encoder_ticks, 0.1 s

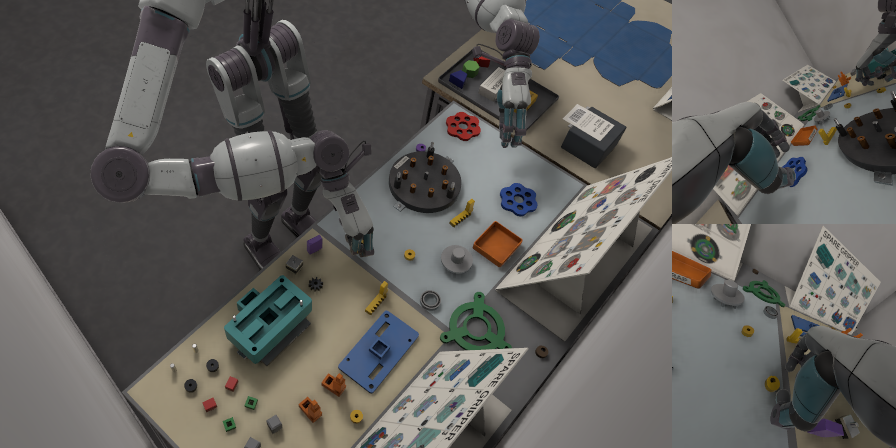R joints 47 52 -65 124 16 -85 83, 555 -196 878, 2 -1 -100, 96 -29 2, 20, tips 24 30 133, 25 87 135, 9 54 93. L joints 14 58 -17 114 79 -30 -26, 610 269 970, 35 -32 -88, -66 58 -48, 30, tips 21 -33 153, 30 -83 155, 6 -83 155. Torso joints 553. Base. Camera 1150 -829 2249, -40 38 -83, 66 75 3
2582,2638,1303,3457,2227,1077,2996,20,24,30,133,25,87,135,9,54,93,2211,2707,1857,3346,2951,1704,1757,30,21,-33,153,30,-83,155,6,-83,155,553,0,0,2048

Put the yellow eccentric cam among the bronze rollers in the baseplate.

2582,2631,1301,3453,2224,1075,2996,20,24,30,133,25,87,136,9,54,93,2211,2707,1857,3346,2952,1704,1757,30,21,-32,153,30,-84,155,6,-83,155,553,0,0,2048
